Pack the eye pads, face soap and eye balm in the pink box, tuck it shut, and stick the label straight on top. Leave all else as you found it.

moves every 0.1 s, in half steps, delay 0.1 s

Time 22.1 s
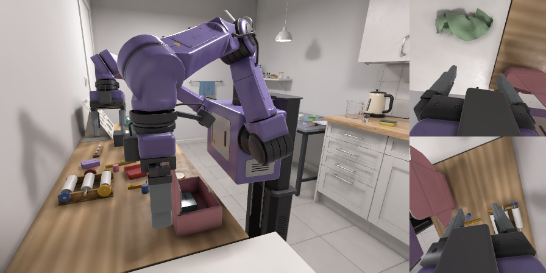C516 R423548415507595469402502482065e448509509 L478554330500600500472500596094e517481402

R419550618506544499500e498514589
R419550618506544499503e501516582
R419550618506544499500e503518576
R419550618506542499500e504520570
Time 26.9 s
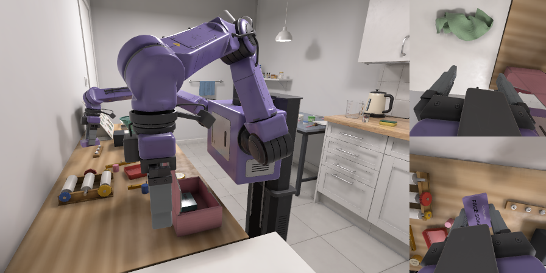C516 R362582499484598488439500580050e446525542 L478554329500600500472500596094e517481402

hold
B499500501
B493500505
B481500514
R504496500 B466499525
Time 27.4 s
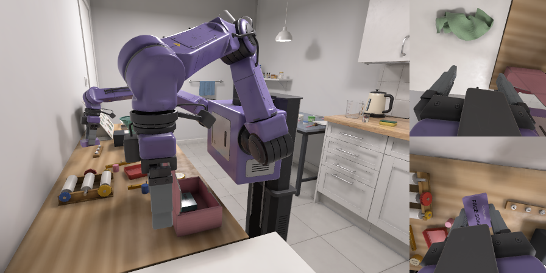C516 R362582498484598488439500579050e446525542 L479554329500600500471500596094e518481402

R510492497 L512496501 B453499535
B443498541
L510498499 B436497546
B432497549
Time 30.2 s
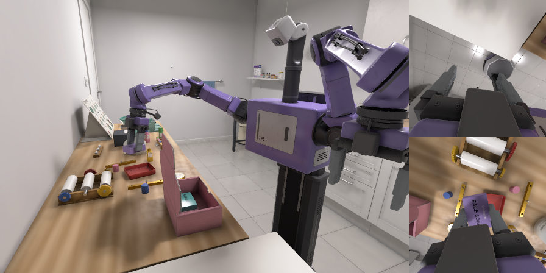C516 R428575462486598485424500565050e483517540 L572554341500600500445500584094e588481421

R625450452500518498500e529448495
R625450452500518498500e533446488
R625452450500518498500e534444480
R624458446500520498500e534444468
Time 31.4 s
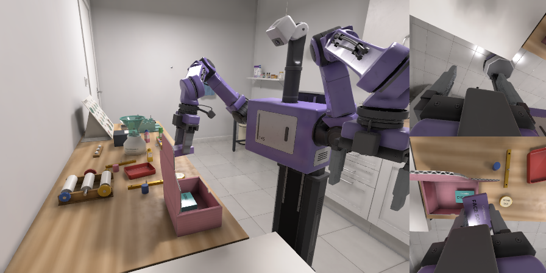C516 R478568430483598491449499586050e497497517 L572554340500600500445500584094e588481421

R556564386498518500500e529528375
R556564386498518500500e535538376
R555564390498518500500e538546381
R548556403498514500500e537548397
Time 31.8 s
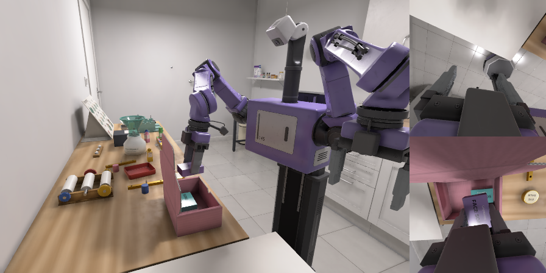C516 R487578412482598492458499591050e501500497 L572554341500600500445500584094e588481421

R539546420498512500500e533542419
R526528448e522530447
hold
hold
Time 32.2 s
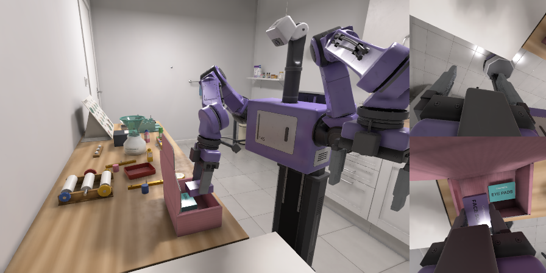C516 R494586398482598494464499593050e507507483 L572554340500600500445500584094e588481421

hold
hold
hold
hold
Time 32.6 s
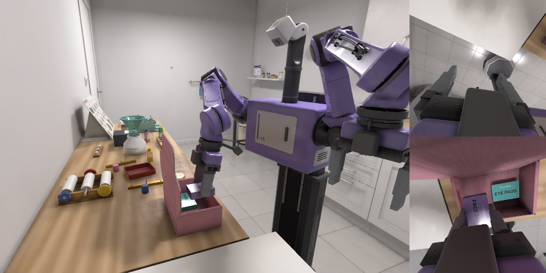C516 R495586397482598493465500594050e507508482 L572554341500600500445500584094e588481421

R483524495
R469548490
R463576489
R469586490
R481586492e488546479
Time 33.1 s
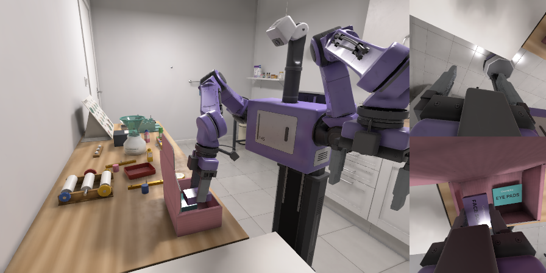C516 R491592396482598493465500594050e506512480 L572554341500600500445500584094e588481421

R491576496500500502500e491540480
R496560499e492532486
R498544500500500502510
R500526502500500500507
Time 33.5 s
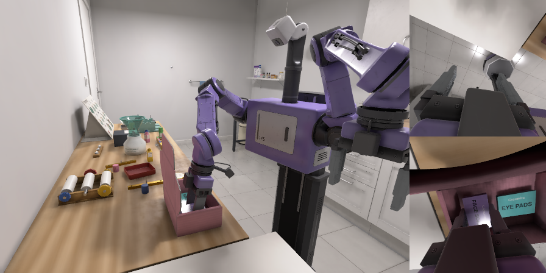C516 R489604395481598493465500594050e505518476 L572554340500600500445500584094e588481421

R500512500
hold
hold
hold
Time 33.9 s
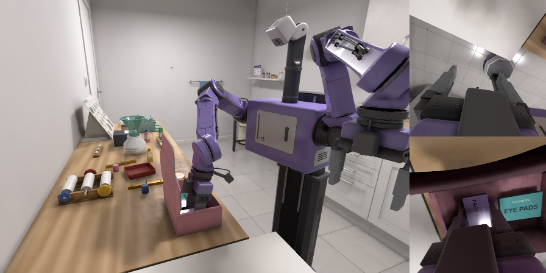C516 R489608395481598493465500594057e504520476 L572554341500600500445500584094e588481421

R506466503
R513430505
R523392508e511440528
R528380515500502500503e514434535
R521396542500506500500e505430552
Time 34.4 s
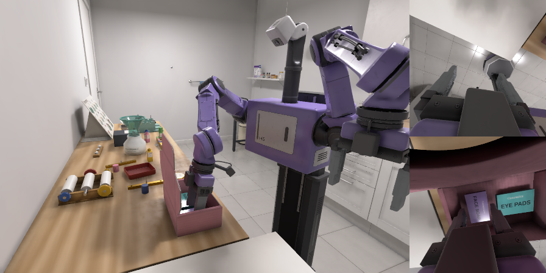C516 R490600396481598493465500594057e505515478 L572554340500600500445500584094e588481421

R507422571500510500503e497428569
R487454601500516500500e486432585
R474476619500520500503e480438596
R463492632502524500500e479446600
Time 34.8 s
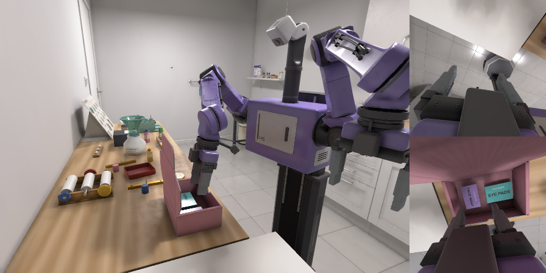C516 R492586404481598493469500595063e505504487 L572554340500600500445500584094e588481421

R461496633500524498504e481454602
R459500635502524498500e485462603
R459500633502524498503e489468606
R459500635502524498500e493472606
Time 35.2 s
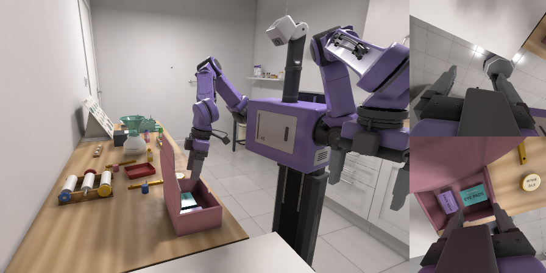C516 R486584424480598496481500598070e502496503 L572554341500600500445500584094e588481421

R459500635502524500503e496478607
R459500635500524500500
R462500629500522500500
R467500614500520498500
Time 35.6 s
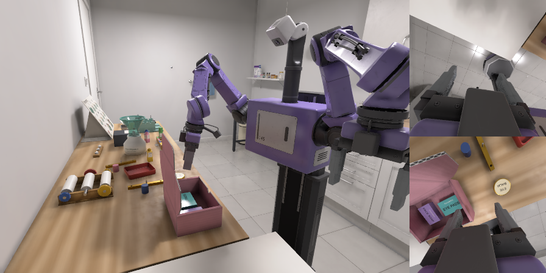C516 R480584445480598498493500600076e501492520 L572554341500600500445500584094e588481421

R472500595502516498500e506498576
R482502562e503502547
R490502533502506500503e500502524
hold
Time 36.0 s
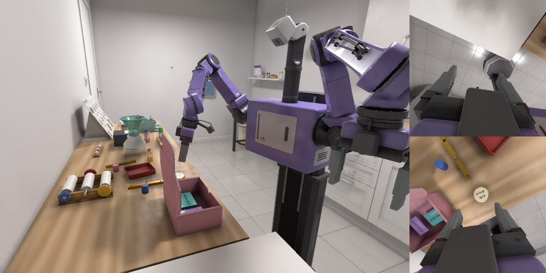C516 R475584461480598500502501600076e503491534 L572554341500600500445500584094e588481421

hold
hold
hold
hold
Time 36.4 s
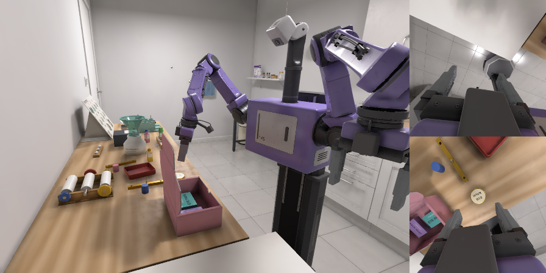C516 R475584462480598501504500600079e502491535 L572554341500600500445500584094e588481421

R491536502
R485574503e473522473
R479610504e459534460
R475620503e456540453
R479606502e461538456
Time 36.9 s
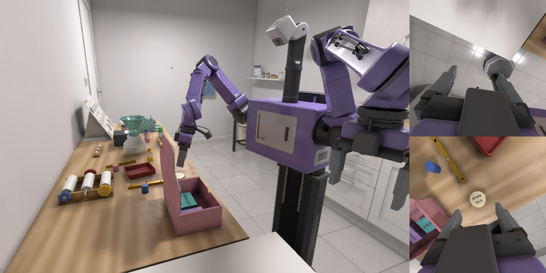C516 R473593463480598501504500600079e499494531 L572554341500600500445500584094e588481421

R483584503e470532464
R492552501
R496528501
hold
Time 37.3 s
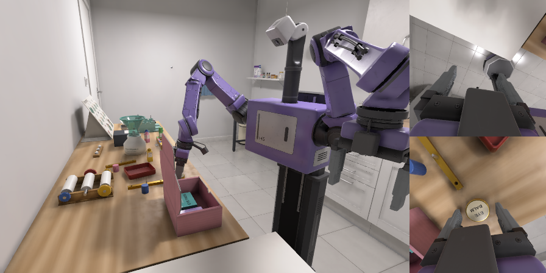C516 R470607463480598501504500600079e494499525 L572554341500600500445500584094e588481421

R500502500500500500474
hold
hold
hold
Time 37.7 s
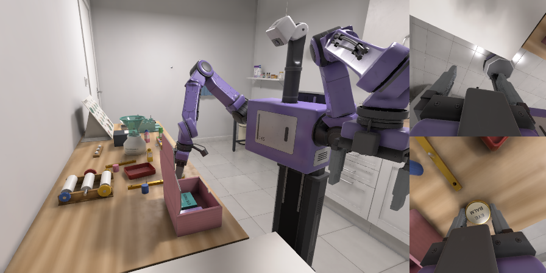C516 R470609463480598501504500600055e494500525 L572554341500600500445500584094e588481421

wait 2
R504464501
R508428499e524474533
R513390498e536464547
R518376493e540462546
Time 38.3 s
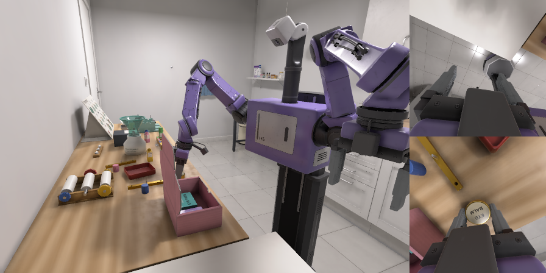C516 R470605463480598501504500600055e495498526 L572554340500600500445500584094e588481421

R524384468e538466515
R532404439e533472478
R538440405e521482433
R540474383e514494401
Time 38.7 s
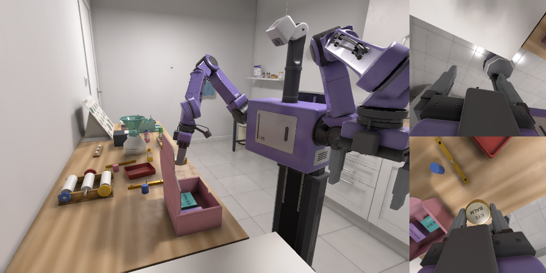C516 R473587460480598500504500600055e501492531 L572554341500600500445500584094e588481421

R542498373e509504384
R542510370500502500500e510514378
R542512370e512522380
R542514372e515530385
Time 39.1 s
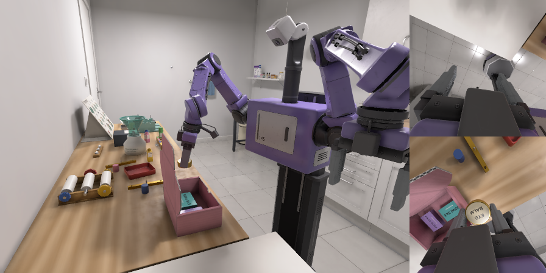C516 R480584441480598502504499600055e503492514 L572554340500600500445500583094e588481421

R538512385
R532510406
R519506440
hold
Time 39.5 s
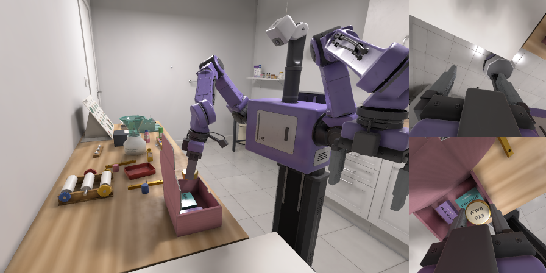C516 R486586422480598502505499600055e506496497 L572554340500600500445500584094e588481421

R502502490
R500500498
hold
hold
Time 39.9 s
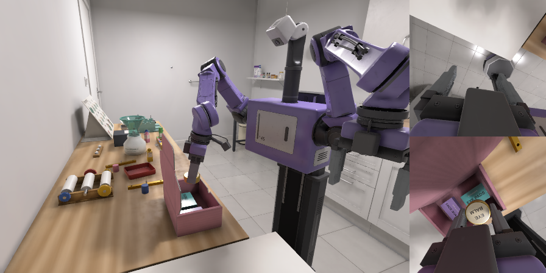C516 R487586418480598501504500600055e507498494 L572554341500600500445500584094e588481421

hold
hold
hold
hold
R481526494
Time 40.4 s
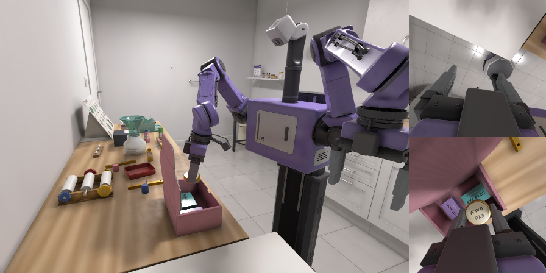C516 R487586418480598501504500600055e507498494 L572554341500600500445500584094e588481421

R466554488
R460580484500498500500e471550470
R468588486
R483576493
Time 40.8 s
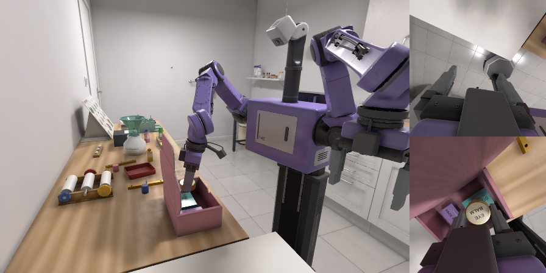C516 R483594417480598501504499600055e505502491 L572554341500600500445500584094e588481421

R494556499500500500508
R500530500
hold
hold
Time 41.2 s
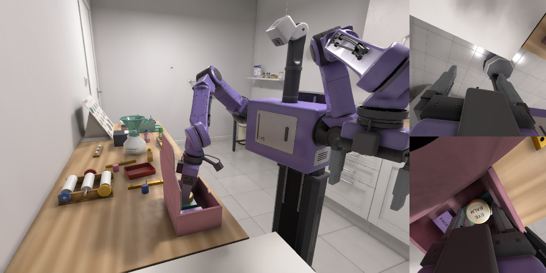C516 R481603416480598501504499600063e502507488 L572554341500600500445500584094e588481421

hold
hold
R500500500
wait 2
R506462503 L477502504503512507496
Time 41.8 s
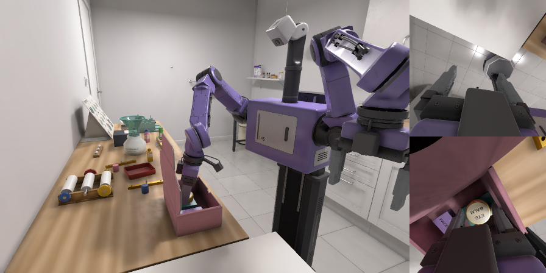C516 R481603416480598501504499600063e502507487 L572554341500600500445500584094e588481421

R515426507e511462528 L453506510504524513492
R528390515498496500500e518442546 L432508514506534521500
R538386523498490500496e520440559 L426510517508540524496
R527402531498476502500e510448567 L421510518507542526500
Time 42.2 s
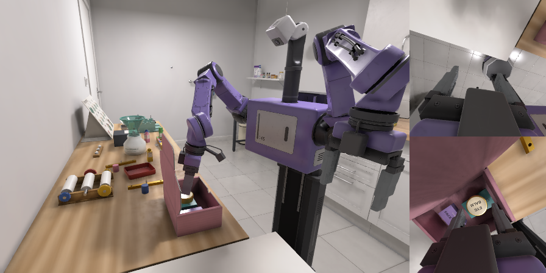C516 R483592417480598501503500600063e504503491 L565555342493600503455495589082e589480420

R512426537500464502497e495466570 L419510518509544526496
R495446540500454502500 L418510515507542526500
R487456538498450502497 L417510517509542526495
R484458540498450502500 L417510517507542526500
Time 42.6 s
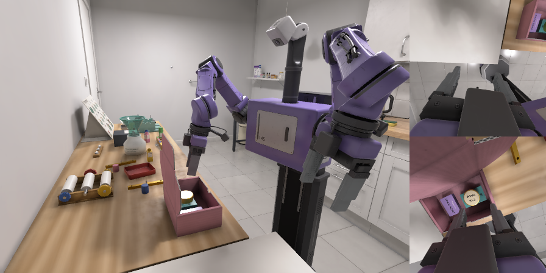C516 R485580423479598496484501599053e504496502 L553557344482598510479486597073e593480414

R484458540498450502497 L419510518507542526496
R484458540498450502500 L421510518507542528500
R485458538498450502497e469510578 L421510518509542528496
R485460538498450502500e470516576 L421508518509542528500
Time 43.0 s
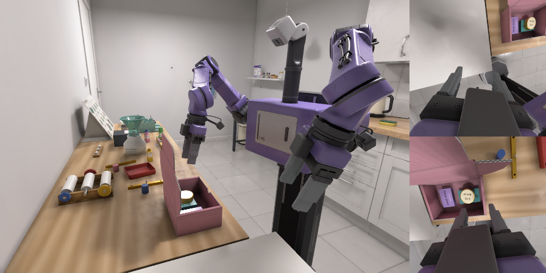C516 R483574429481597488458502591047e500495514 L540558347472594520504480598065e594481407

R485458538498450502497e470520574 L421508518509542526496
R486460540497450504500e474522573 L421510518507542526500
R486458540497450504496 L421510518507542526495
R486458540497450504500 L423510518507542526500e478534445
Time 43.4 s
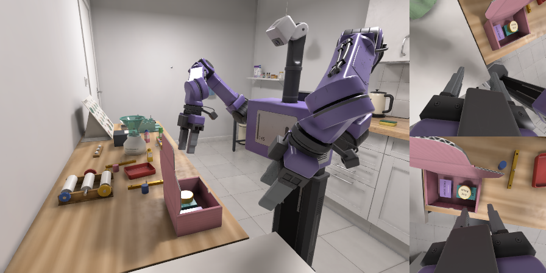C516 R481567435484597482435503576040e495497526 L527560350465588532529478593056e594484398

R486458540500450502500 L423508520507542526496e473540446
R486458540500450502500 L423508518509542526500e469544446
R484460540500450502495 L423508518509542526496
R484462534498450502500 L425508519509542526500
